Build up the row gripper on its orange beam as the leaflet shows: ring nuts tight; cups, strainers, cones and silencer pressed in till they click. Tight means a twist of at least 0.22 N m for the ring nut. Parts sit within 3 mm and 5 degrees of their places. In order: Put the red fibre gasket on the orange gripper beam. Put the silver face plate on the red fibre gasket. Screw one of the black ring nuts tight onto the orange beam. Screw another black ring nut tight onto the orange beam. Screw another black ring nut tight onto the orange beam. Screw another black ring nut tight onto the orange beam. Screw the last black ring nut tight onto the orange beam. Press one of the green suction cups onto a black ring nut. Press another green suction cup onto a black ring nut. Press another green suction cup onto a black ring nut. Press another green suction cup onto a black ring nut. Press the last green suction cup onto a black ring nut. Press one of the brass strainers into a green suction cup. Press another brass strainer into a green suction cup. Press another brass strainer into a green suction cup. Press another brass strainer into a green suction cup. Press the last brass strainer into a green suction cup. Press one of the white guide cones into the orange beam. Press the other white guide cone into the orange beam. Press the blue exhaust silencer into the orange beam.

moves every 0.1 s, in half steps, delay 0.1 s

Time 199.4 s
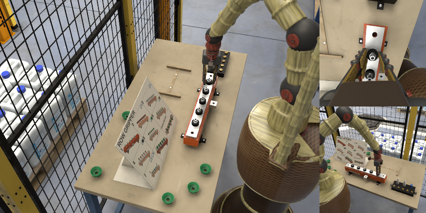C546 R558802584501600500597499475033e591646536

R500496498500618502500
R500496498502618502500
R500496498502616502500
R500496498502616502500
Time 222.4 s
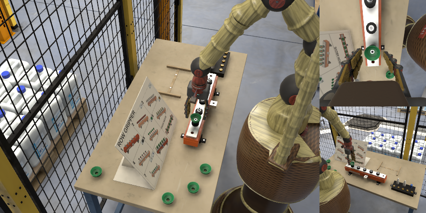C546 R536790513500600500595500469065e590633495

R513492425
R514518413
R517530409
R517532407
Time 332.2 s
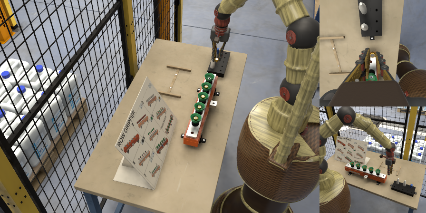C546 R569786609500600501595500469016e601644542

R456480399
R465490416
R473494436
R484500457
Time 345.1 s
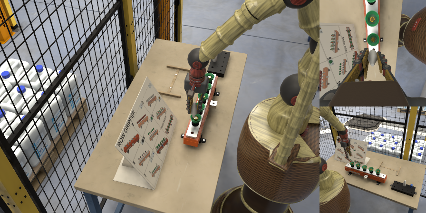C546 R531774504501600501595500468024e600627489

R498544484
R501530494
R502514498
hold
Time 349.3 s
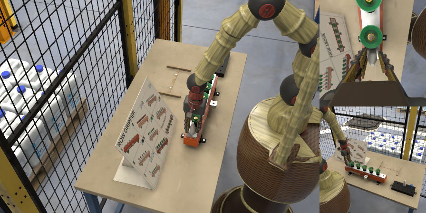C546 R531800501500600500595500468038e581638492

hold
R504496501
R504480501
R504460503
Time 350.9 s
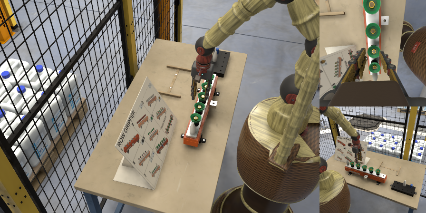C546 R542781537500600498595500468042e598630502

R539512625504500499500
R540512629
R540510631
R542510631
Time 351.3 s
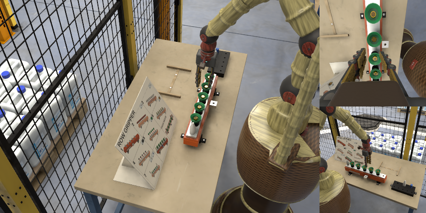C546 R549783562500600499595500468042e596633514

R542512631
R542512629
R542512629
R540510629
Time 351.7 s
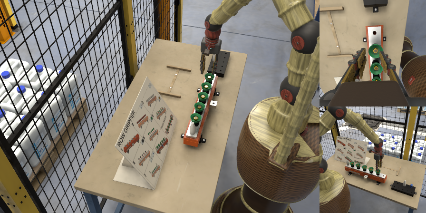C546 R557786589499600499595500468042e596639530

R540510629
R540512629
R540512629
R539514625
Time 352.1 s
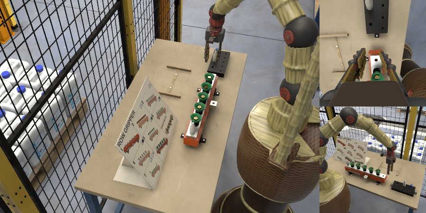C546 R565789616499600499595500468042e597647546

R536516614
R532520599
R525522580
R520520561
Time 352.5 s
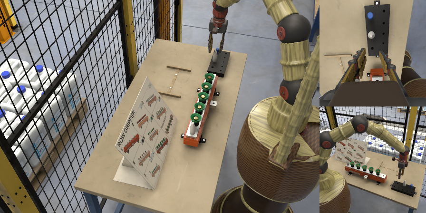C546 R572793640499600499595500468042e600659561

R513518538
R507512521
R505506509
hold
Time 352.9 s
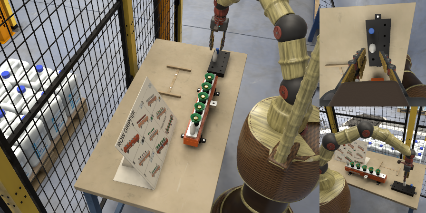C546 R575797650500600499595500468042e600666568

hold
R501498496
hold
hold
R499496496
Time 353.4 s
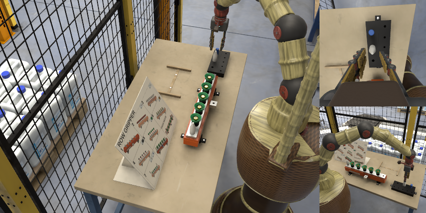C546 R575798650500600500595500468042e600666568

R499496494
R499496494
hold
hold
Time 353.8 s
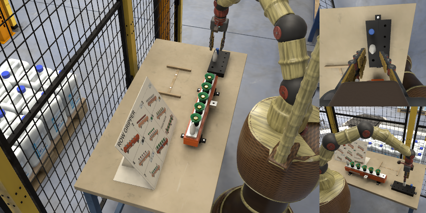C546 R575798650500600500595500468042e600666568

R500510498
R500526498
R500542498
R498548498
R498550498
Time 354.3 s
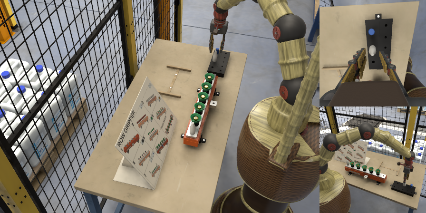C546 R575803650500600500595500468042e600669570

R500546498
R500536498
R501524494
R501510496
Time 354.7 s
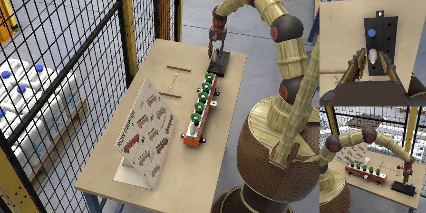C546 R575814650500600499595500468042e599675573

hold
hold
R500496498500500500472
hold
hold
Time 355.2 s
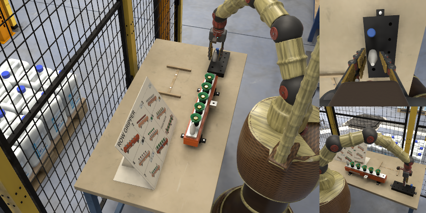C546 R575815650500600500595500468042e598676573

hold
hold
hold
hold
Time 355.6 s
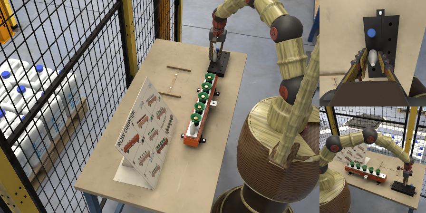C546 R575815650500600500595500468028e598677573

R501496496
hold
hold
hold
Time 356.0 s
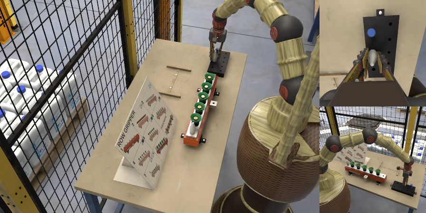C546 R575815650500600500595500468024e598676573

hold
R500484498
R500472498
R500462498
R501460494
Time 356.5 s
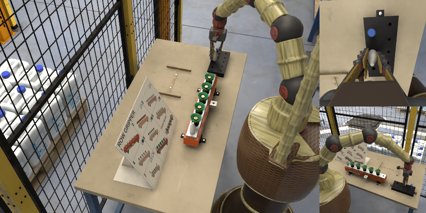C546 R575813650500600500595500468024e599675573

R500458488
R495454475
R490450454
R487452432
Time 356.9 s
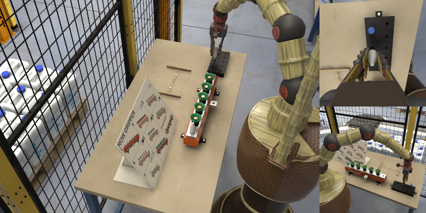C546 R574805648500600500595500468024e599669569

R484456415
R481460406
R482464400
R480464400
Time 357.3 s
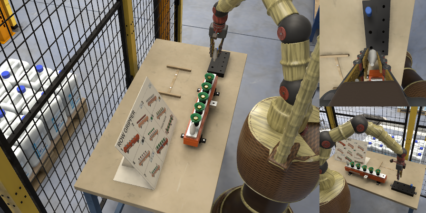C546 R571796632500600501595500468024e599656557

R480464398
R480464400
R483468409
R484472425
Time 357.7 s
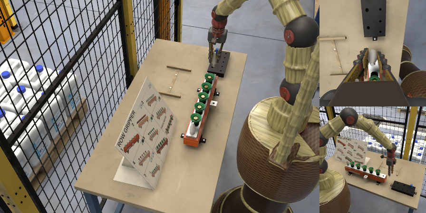C546 R567790614500600501595500469024e599645543

R489480446
R493488465
R498494484
hold
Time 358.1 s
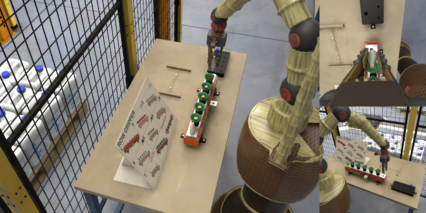C546 R564785599500600500595500469024e599640534

hold
hold
hold
hold
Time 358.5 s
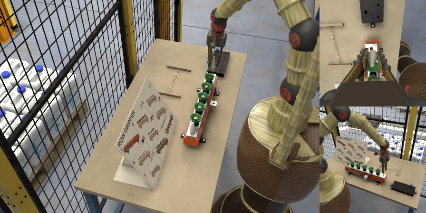C546 R564785599500600500595500468024e599640534

hold
R500496498
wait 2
R498510498
R497526495
R497538495
R496536497
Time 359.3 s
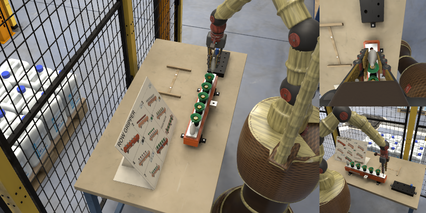C546 R564787599500600500595500468024e598642536

R498534498
R501530496
R503528496
R503526496
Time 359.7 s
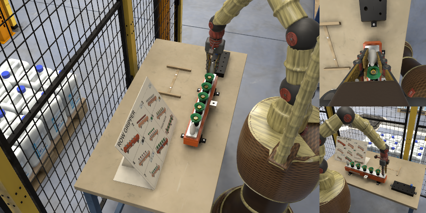C546 R563795599500600500595500468024e596645540

R503524496
R502518498
R502518498
R504524501
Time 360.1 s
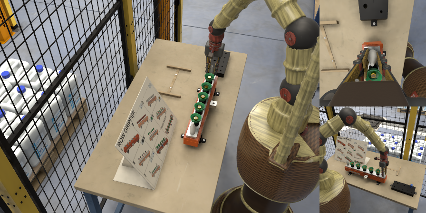C546 R563800598499600500595500468024e594648542

hold
hold
R504516499
R504506499
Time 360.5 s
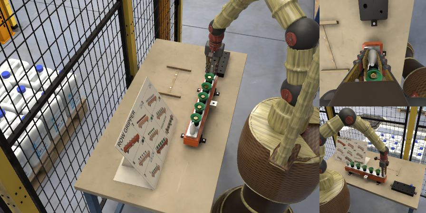C546 R563800598500600500595500468023e594649543

R504498499
R504490499
R504488499
hold
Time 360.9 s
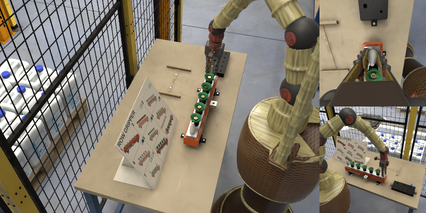C546 R563800598500600500595500468023e594648541

hold
R504488499500500498518
hold
hold
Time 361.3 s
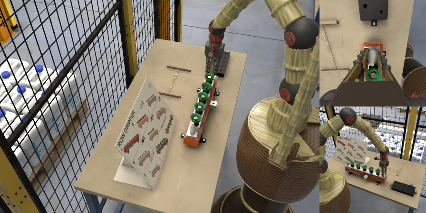C546 R563800598500600500595500468024e595648541

hold
hold
hold
R498498500
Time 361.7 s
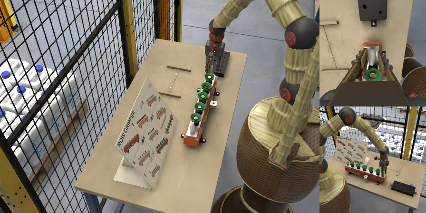C546 R563799598500600500595500468033e595647541

hold
R498488500
R502472498
R502448498502498502500
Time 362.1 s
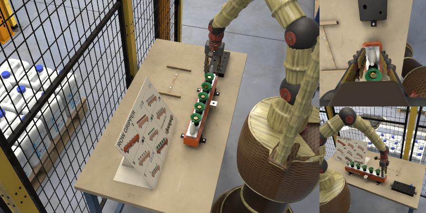C546 R563799599501600499595499468042e595647541

R504426501502496502500
R506422515500486500500
R513438540498472498500
R517468567498456498492
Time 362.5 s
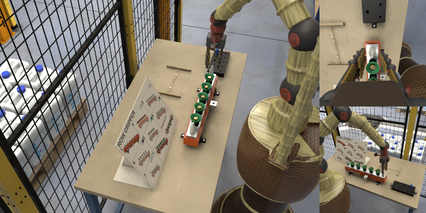C546 R564786600499600501596501473042e599641535

R521498584500446498500
R524518590500440500500
R526528590500438500500
R526532588502438500500
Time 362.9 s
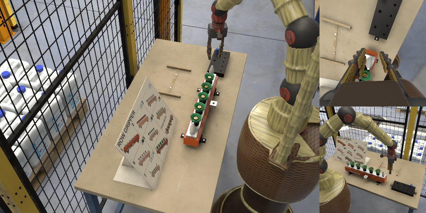C546 R567784616500600499600500509041e599645544

R526534588504438499500
R524534590504436499500
R525534596504432499500
R527538599504432501500
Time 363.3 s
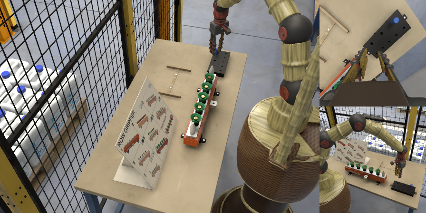C546 R572792636500600499585501553034e600656559

R527536599504432501500
R524534588502438500500
R518526573504448499500
R513518552504462499500
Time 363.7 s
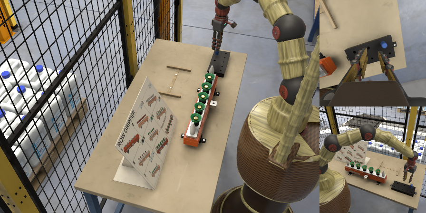C546 R578800657500600498551502586034e601671573

R509510534504474501500
R506502517502486500500
R503500505502494500500
R500496500
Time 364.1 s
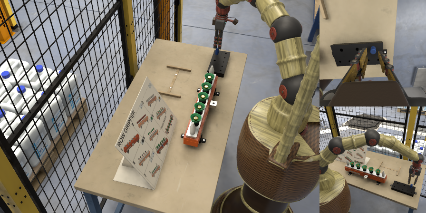C546 R580804665500600499532501595034e602679578

hold
hold
hold
R499506496
R499518496
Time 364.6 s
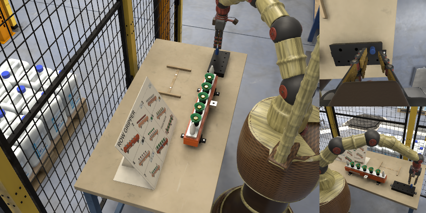C546 R580804666500600500531500595034e602679578

R499530496
R498532498
R501526496
R500516498
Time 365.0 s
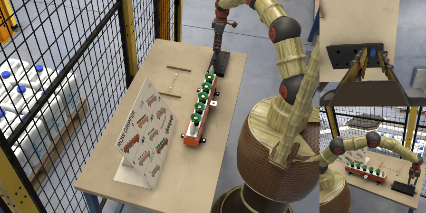C546 R579810665500600499531501595034e602683579

R501506496
hold
hold
R501496496500500500475
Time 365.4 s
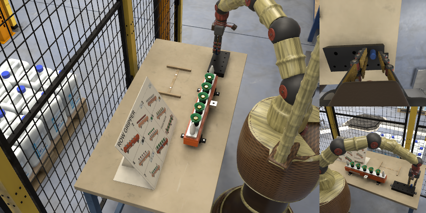C546 R579813665500600500531500595034e601684580

hold
hold
hold
hold
hold
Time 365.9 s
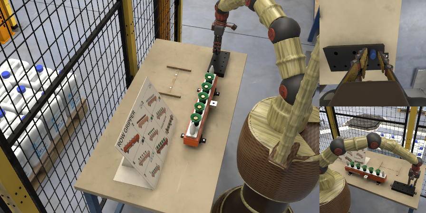C546 R579813665500600500531500595029e601684580

hold
hold
R500496498
hold
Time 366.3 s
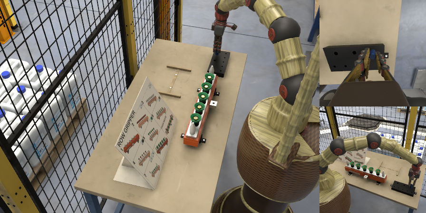C546 R579813665500600500531500595018e601684580

hold
hold
R501484496
R501472496
R500462498
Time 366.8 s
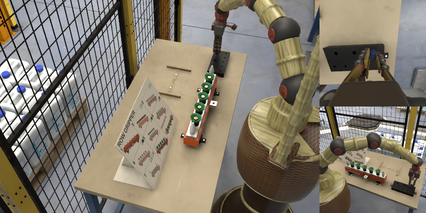C546 R579812665500600500531500595018e601684580

R503456496
R509442495
R516430488
R526430475
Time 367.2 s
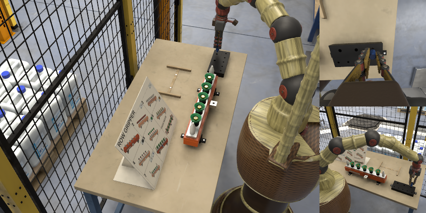C546 R580803665500600500531500595018e602678578

R532440458
R527456439
R515466423
R502474411
